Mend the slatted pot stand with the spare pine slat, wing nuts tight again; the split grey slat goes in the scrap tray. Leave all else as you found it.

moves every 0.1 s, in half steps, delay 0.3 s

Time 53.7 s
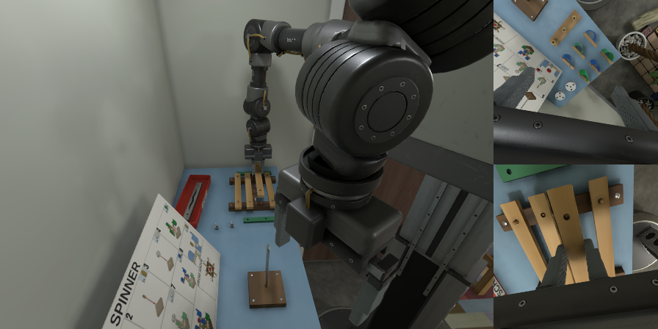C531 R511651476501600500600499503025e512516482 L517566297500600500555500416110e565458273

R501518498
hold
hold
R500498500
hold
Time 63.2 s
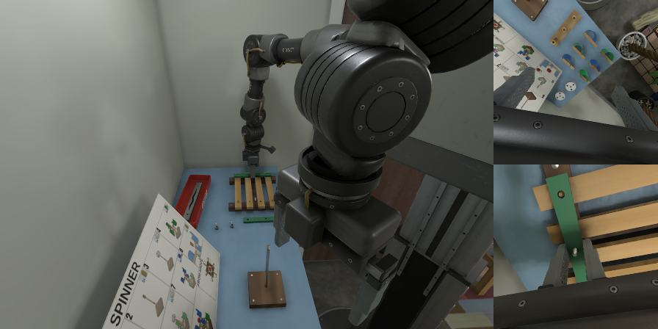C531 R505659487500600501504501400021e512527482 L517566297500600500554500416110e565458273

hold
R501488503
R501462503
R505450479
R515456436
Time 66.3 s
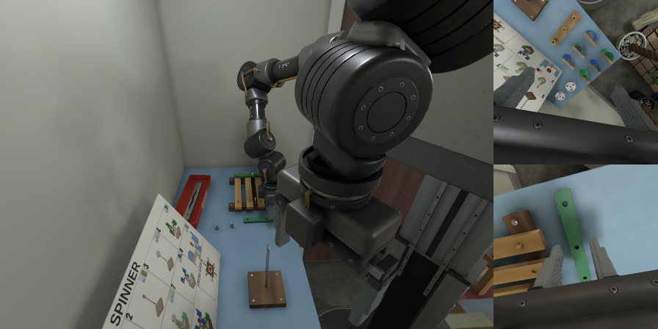C531 R518661424500600500504500400038e506549472 L517566297500600500555500416110e565458273

hold
hold
R502498501502500501466
hold
R501500498500500500500
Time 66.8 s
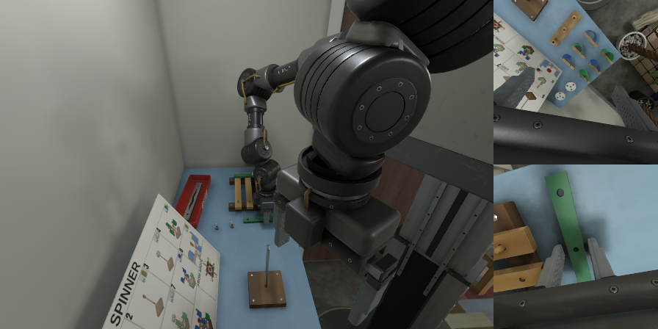C531 R515669425500600500504500400034e506553470 L517566297500600500554500416110e565458273

hold
hold
R500500500
hold
hold
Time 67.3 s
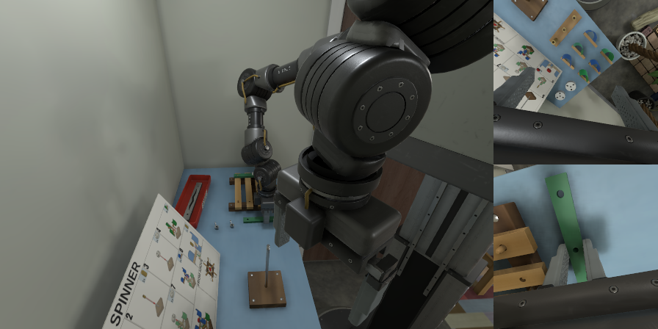C531 R515669425500600500504500400021e506553470 L517566297500600500554500416110e565458273

R500472500
R499442502
R494414513
R484406528
R468436563
R454478588
R461510573
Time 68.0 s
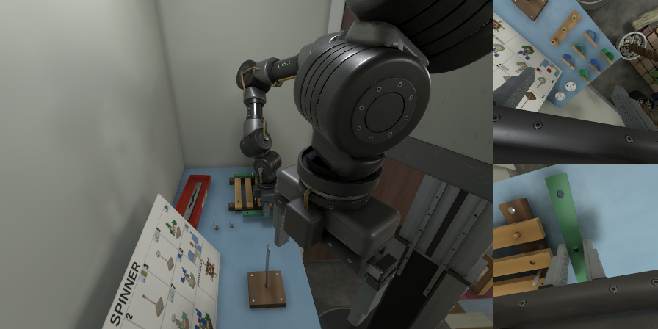C531 R514658426500600500504500400021e506545473 L517566297500600500554500416110e565458273

R478524541
R491520514500502500500
hold
R503500499
hold
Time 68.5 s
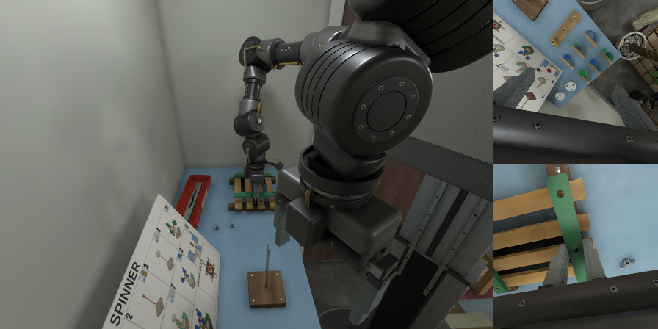C531 R506652442500600500504500400021e508531479 L517566297500600500554500416110e565458273

hold
R503504499
R503506499
R501508498
R501510498
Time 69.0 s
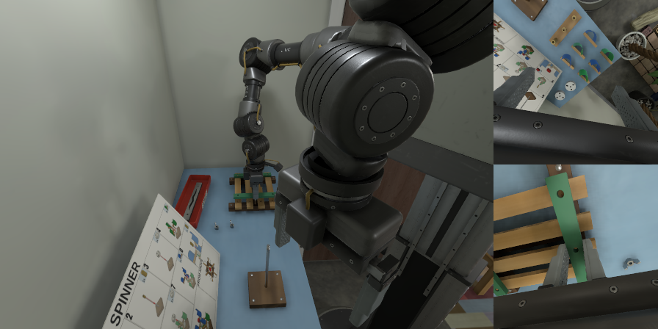C531 R506653442500600500503500400021e508532478 L517566297500600500555500416110e565458273

R503510499
R502510501
R500510500
R500510500
R500510500
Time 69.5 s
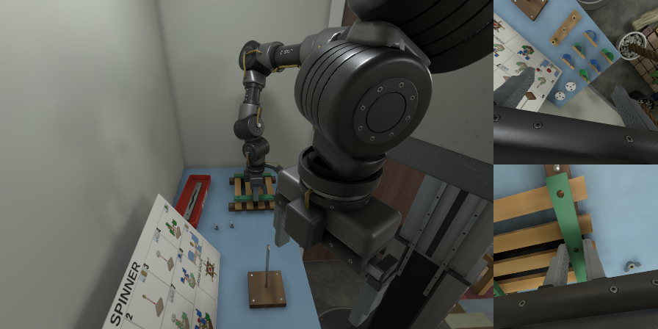C531 R506656442500600500503500400021e508534478 L517566297500600500554500416110e565458273

R500508500
R500508500
R500508500
R502506501
hold
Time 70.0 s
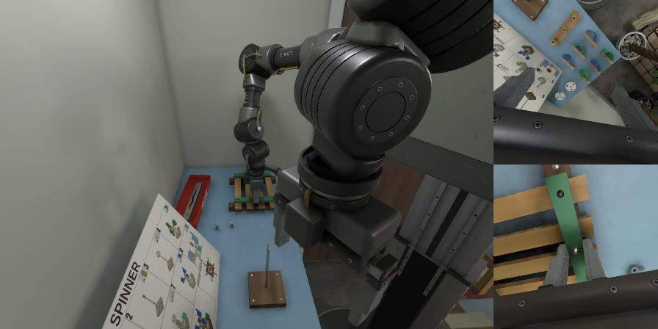C531 R506658442500600500503500400021e508536477 L517566297500600500554500416110e565458273

hold
R501500498500500500517
hold
hold
R500500500
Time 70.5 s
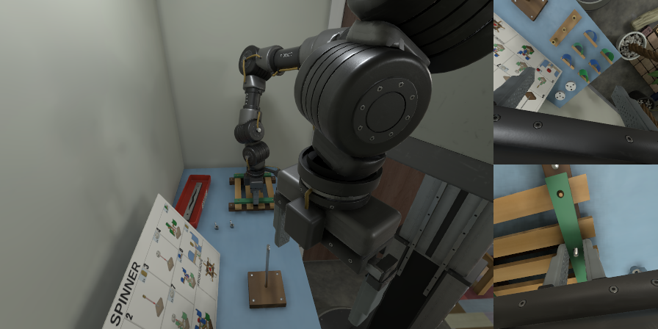C531 R506660442500600500503500400021e508537477 L517566297500600500555500416110e565458273

R500492500
R500470500
R497452497500490500494
R486452485500464500500
R477466473500440500500
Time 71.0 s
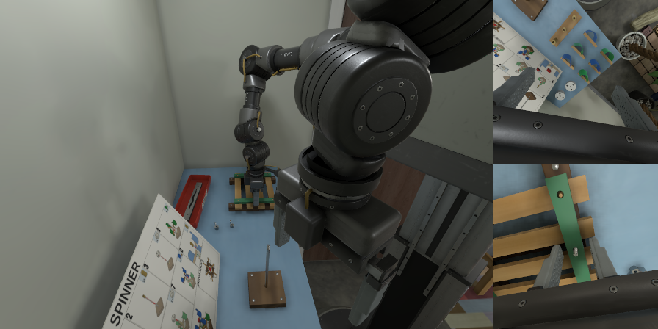C531 R506658442500600500503500400038e508537477 L517566297500600500555500416110e565458273

R471482467500426500500
R470496465500422500500
R468500464500420500500
R467500466500420500500
R469500466500420500500
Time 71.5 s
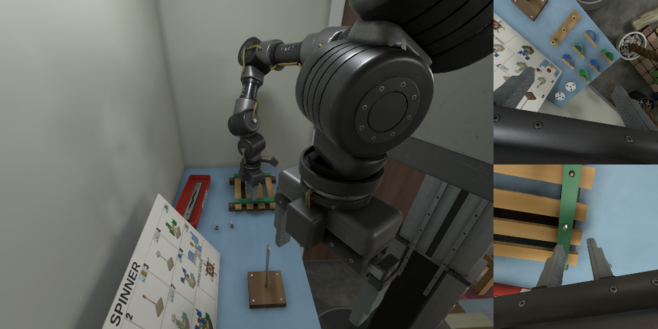C531 R501649436500600500547500412032e507532478 L517566297500600500555500416110e565458273

R470500465500420500500
R472500465502420501500e479522476
R470500465502418501500e477522473
R467500466500418500500e479520474
R469506466500422500500e481522475
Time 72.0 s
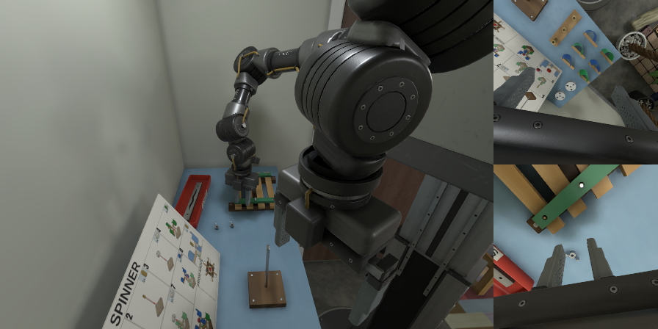C531 R493649427500600500595500467032e504538473 L517566297500600500554500416110e565458273

R474524470500432500500
R480542477500446500500
R489550488500470500500
R499544497
R502524501
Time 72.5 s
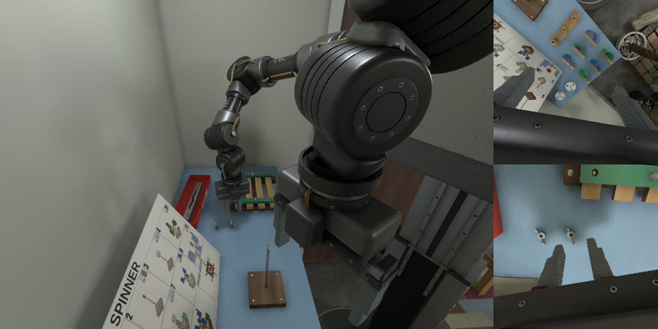C531 R485653418500600500593500536032e498545466 L517566297500600500555500416110e565458273

hold
hold
hold
R497512497500504500500
R495528496500506500500
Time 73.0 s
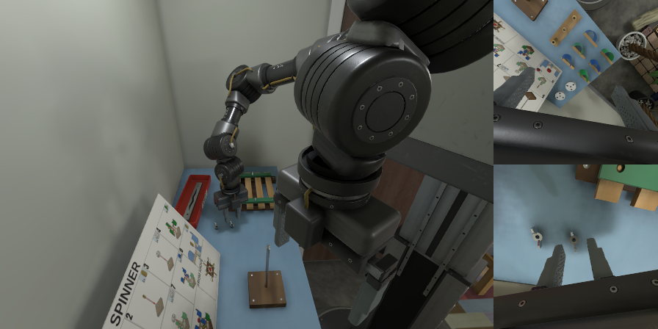C531 R484660417500600500590500544032e497551462 L517566297500600500555500416110e565458273

R497538497
R500540500500502500500
R500526500
hold
hold
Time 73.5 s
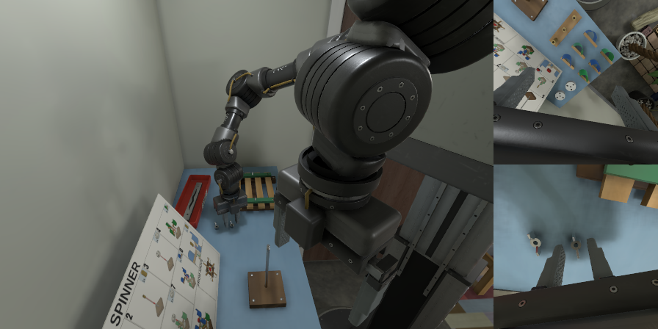C531 R483667417500600500591500541032e497554461 L517566297500600500555500416110e565458273

R501498498499500502468
hold
hold
R502500501
hold
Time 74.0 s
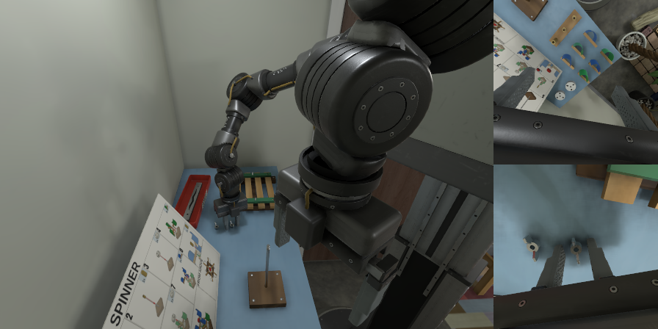C531 R483669417500600500591500541032e497556460 L517566297500600500555500416110e565458273

hold
hold
R500500500
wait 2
R500474500
R502444501
R509416511
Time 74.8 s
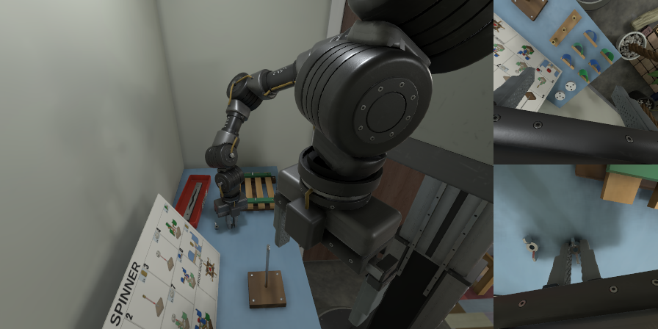C531 R483669417500600500591500541014e498556460 L517566297500600500554500416110e565458273

R523410525
R549440554501500498500
R574480582
R585502592
R577504585
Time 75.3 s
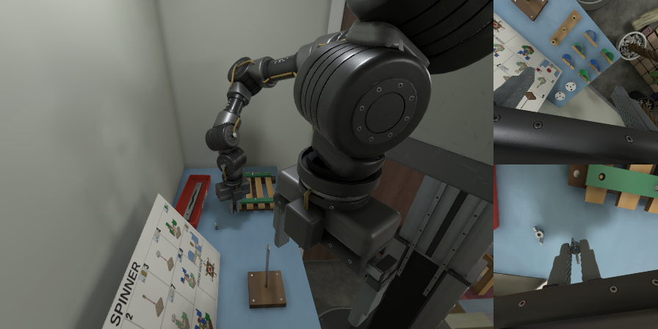C531 R486651420499600500591501541014e499545467 L517566297500600500555500416110e565458273

R555508563
R531514534
R515512513
hold
R500500500
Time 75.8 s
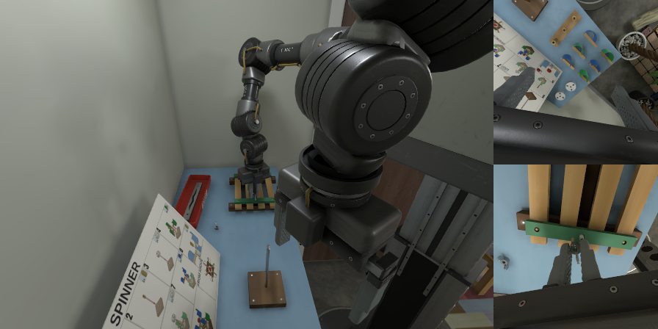C531 R505652441500600500591500541014e508532478 L517566297500600500554500416110e565458273

hold
hold
hold
R501500498
R501504498
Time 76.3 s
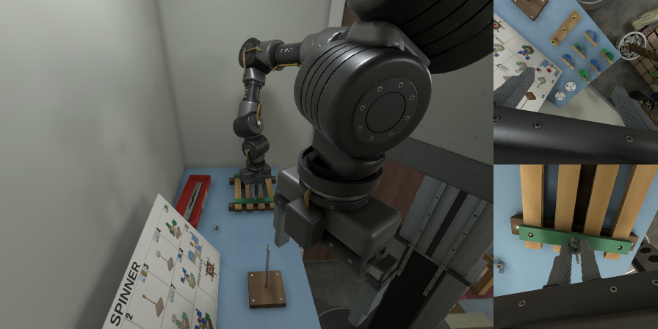C531 R506653442500600500591500541014e508532478 L517566297500600500555500416110e565458273

R503508499
R502510501
R502510501
R500510500
R500508500
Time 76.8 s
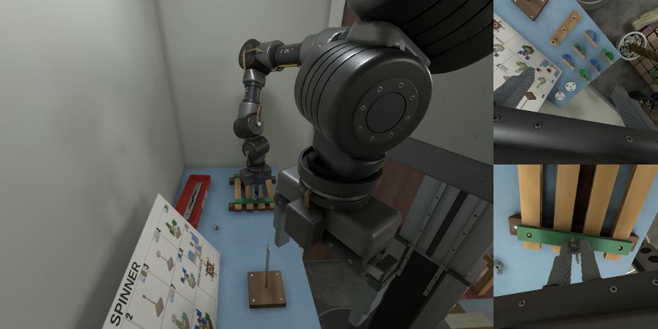C531 R506654441500600500591500541014e508533478 L517566297500600500554500416110e565458273

hold
hold
R500500500500500500528
hold
hold
hold
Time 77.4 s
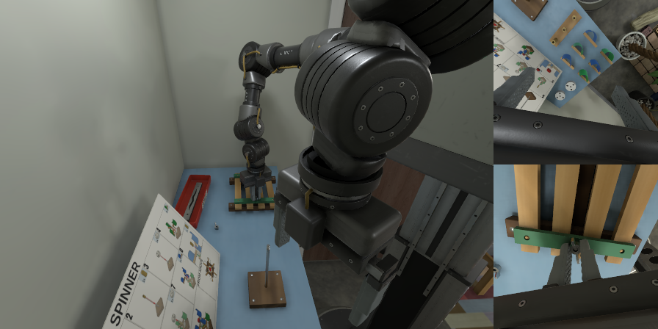C531 R506656442500600500591500541014e508534478 L517566297500600500554500416110e565458273

hold
hold
hold
R504496512
R507492530
R515494539
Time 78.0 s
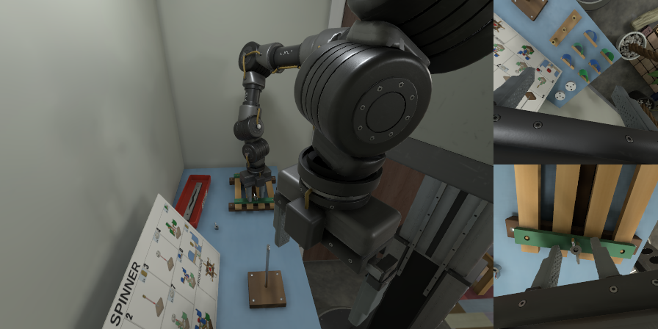C531 R506656442500600500591500541042e508534478 L517566297500600500555500416110e565458273

R523498537
R535498520
R544498500
R542500474
R534500456
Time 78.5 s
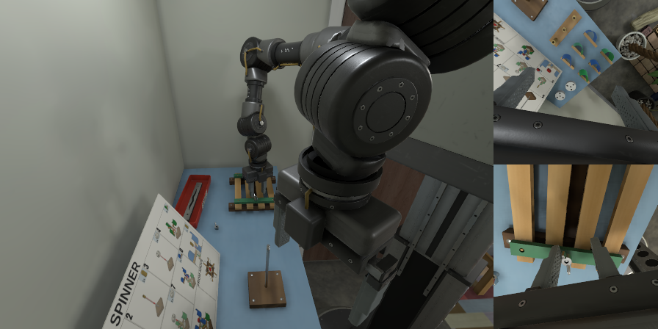C531 R509655448500600500591500541043e509530480 L517566297500600500555500416110e565458273

R508500450
R479500455
R461500477
R455500502
R458500526
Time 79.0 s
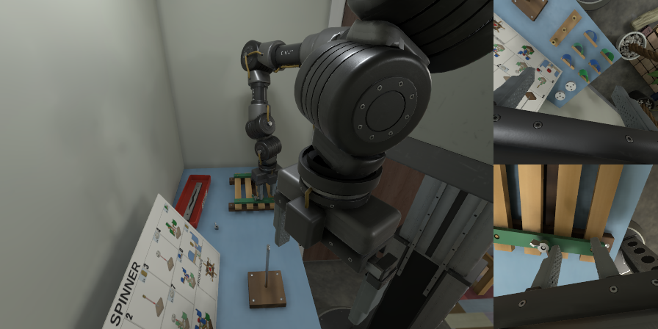C531 R516655441500600500591500541042e509534478 L517566297500600500554500416110e565458273

R470500547
R496500551
R524500542
R539500517
R545500492
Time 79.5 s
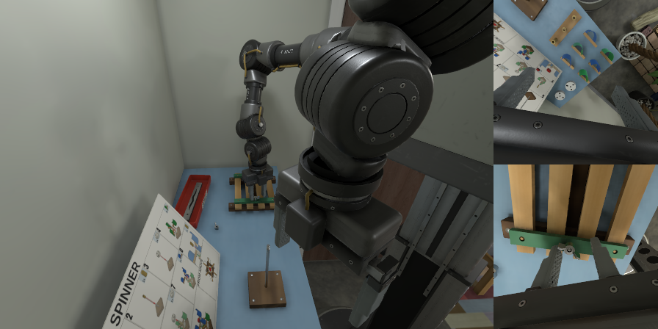C531 R507655444501600500591499541042e509532479 L517567297500600500555500416110e565458273

R541500467
R527500452
R502500450
R473500459
R459500484
